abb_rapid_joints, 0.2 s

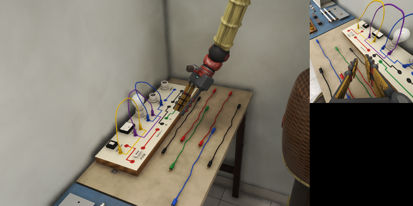R joints 12 16 68 77 92 36 29, 600 43 137, 41 51 -76, 79 -61 1, 25. Torso joints 397. Base. Camera 145 1004 878, 43 -71 -55, -88 -46 -9
MoveAbsJ [12.3,16.1,68.0,76.7,92.4,36.1,28.9], vmax, fine, tool0;
g_MoveTo 24.9;
Set_torso [397.1];
Set_base [0.0,0.0,0.0];

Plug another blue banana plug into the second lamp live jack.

MoveAbsJ [10.5,18.4,55.5,85.9,68.1,28.0,42.7], vmax, fine, tool0;
Set_base [0.1,0.0,0.0];
